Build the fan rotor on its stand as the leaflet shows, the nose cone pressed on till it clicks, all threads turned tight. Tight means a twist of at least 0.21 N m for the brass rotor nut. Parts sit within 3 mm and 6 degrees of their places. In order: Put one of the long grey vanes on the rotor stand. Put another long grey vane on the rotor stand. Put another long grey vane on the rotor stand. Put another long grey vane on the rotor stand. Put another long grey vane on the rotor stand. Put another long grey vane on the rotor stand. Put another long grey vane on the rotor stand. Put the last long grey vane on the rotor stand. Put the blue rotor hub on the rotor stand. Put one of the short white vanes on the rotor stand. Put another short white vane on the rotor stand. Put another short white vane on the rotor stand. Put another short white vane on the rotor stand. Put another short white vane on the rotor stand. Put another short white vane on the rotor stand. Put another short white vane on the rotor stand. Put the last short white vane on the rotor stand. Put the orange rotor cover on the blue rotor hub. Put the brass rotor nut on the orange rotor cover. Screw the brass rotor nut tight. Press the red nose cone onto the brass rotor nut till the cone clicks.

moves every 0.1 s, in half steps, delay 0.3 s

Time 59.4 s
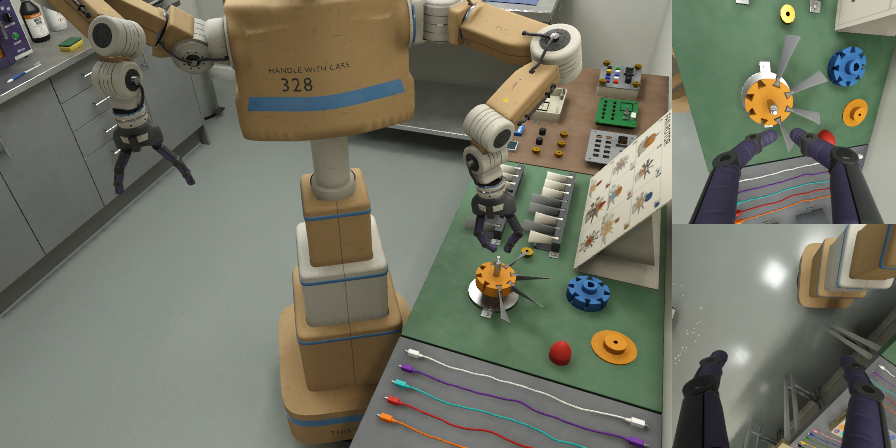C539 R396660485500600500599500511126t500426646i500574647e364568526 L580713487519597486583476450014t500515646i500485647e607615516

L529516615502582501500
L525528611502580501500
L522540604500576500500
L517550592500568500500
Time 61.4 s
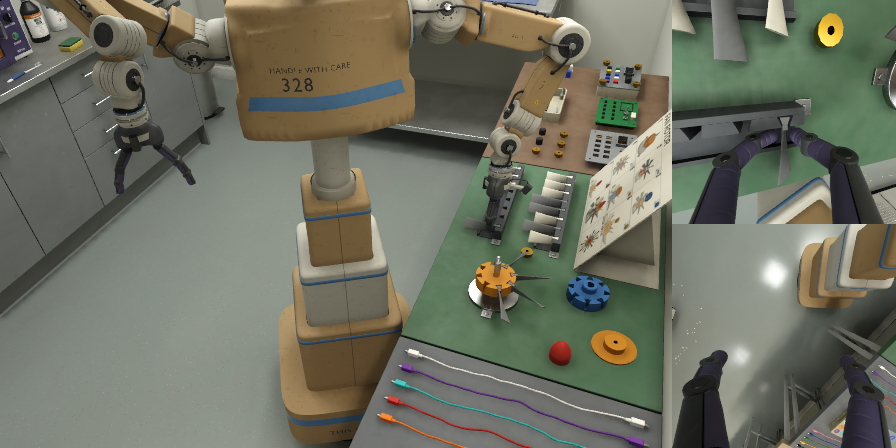C539 R396660485500600500599500511126t500426646i500574647e364567525 L590749542490597479460477411014t500515646i500485647e625632565

hold
Lt500494500i500505500
Lt500494500i500505500
Li500505500
Lt500495497i500506497
Lt500487492i500520489
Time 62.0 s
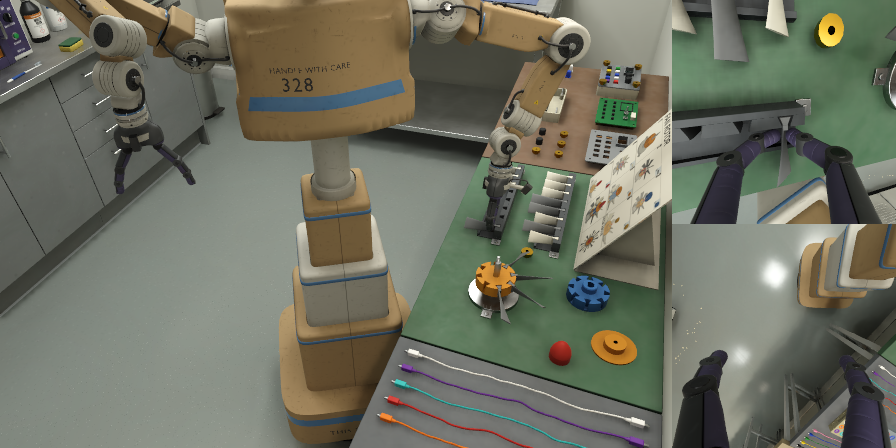C539 R396660485500600500599500511126t500426646i500574647e364567525 L590749542490597479460477411003t500509647i500489647e625632565

Lt500478486i500532480
L499496502t500476485i500534477
L499492502i500534478
L499484502t500477486
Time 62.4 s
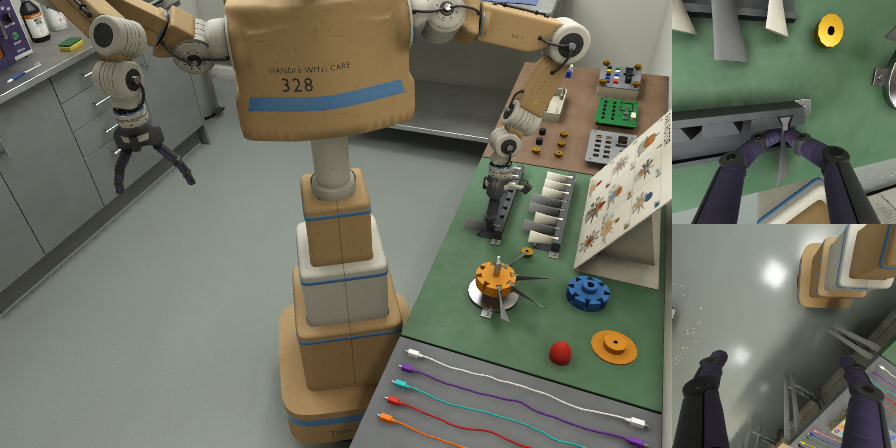C539 R396660485500600500599500511126t500426646i500574647e364567525 L590749542490597479460477411000t500507646i500491646e625632565

L499474502
L498462499
L498450496500498500500
L495440488500492500500
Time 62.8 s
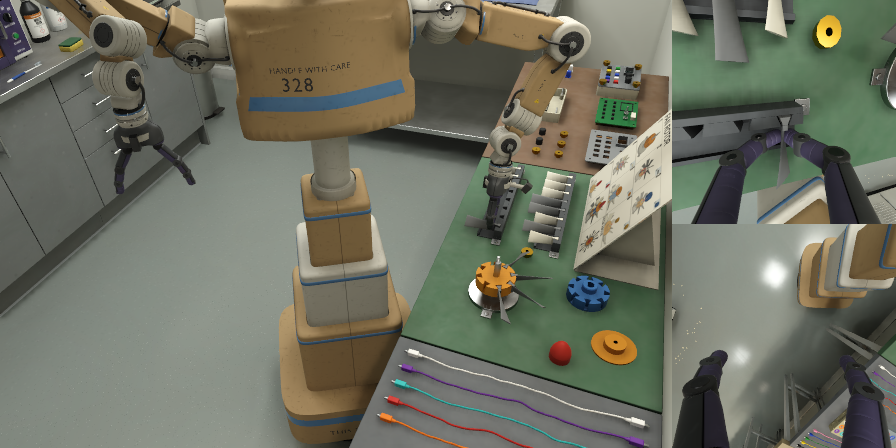C539 R396660485500600500599500511126t500426646i500574647e364567525 L590748542490597479460477411000t500506645i500491646e625630565

L493432475500486500500
L489426459500480500500
L484424443502474501500
L477426427502466501500
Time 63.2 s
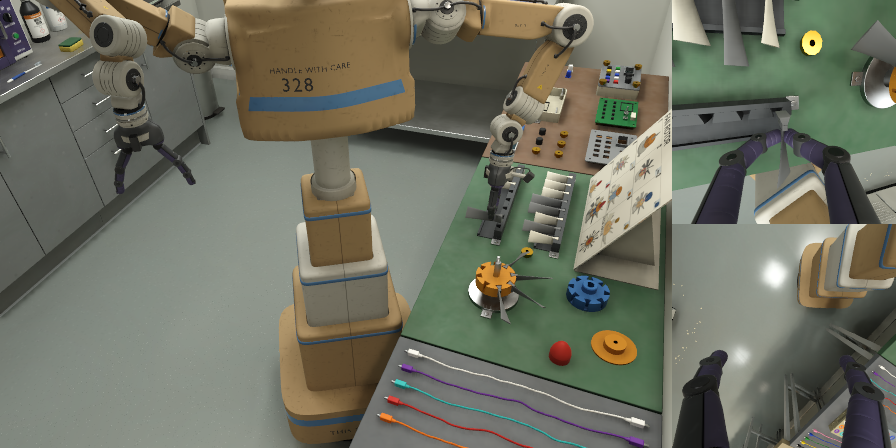C539 R396660485500600500599500511126t500426646i500574647e364567525 L589736540491597479463477410000t500506645i500491646e627621572

L473436414500456500500
L468448399500450500500
L463462391500446500500
L458474387500444500500e455524339
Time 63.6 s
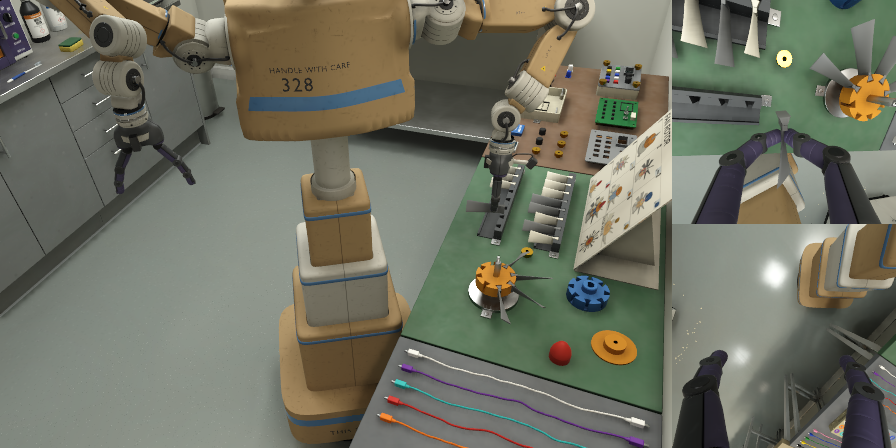C539 R396660485500600500599500511126t500426646i500574647e364567525 L586720526495597478484477404000t500506645i500491646e627621567

L455486385500442500500e435510339
L453500388501444498500e426494350
L458514396500446500500e419492376
L467526412498454499500e424506411
